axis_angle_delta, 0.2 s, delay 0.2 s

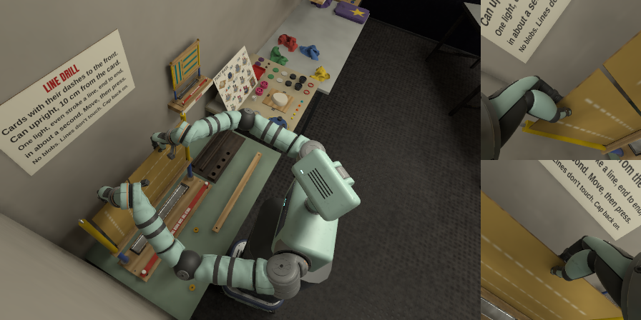R 616 -67 573, 19 6 -98, 97 -18 17, 0, tips 13 32 105, 18 44 106, 3 45 106. L 661 190 574, 18 3 -98, -98 3 -17, 0, tips 13 -30 104, 18 -41 105, 3 -44 106. Base. Camera 191 441 1481, 9 -54 -84, -94 -32 10

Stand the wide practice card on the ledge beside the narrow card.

right position: 0.0 0.0 -0.1; gripper: 1.4; thumb: 0.0 -0.9 0.0; index: 0.0 1.1 0.0; middle: 0.1 0.9 -0.1
left position: 0.1 0.0 -0.1; rotation: 0.57 -0.44 0.70 0.1; gripper: 1.4; thumb: 0.1 0.9 0.0; index: 0.0 -1.3 0.0; middle: 0.0 -1.0 0.0
base: 0.0 0.0 0.0
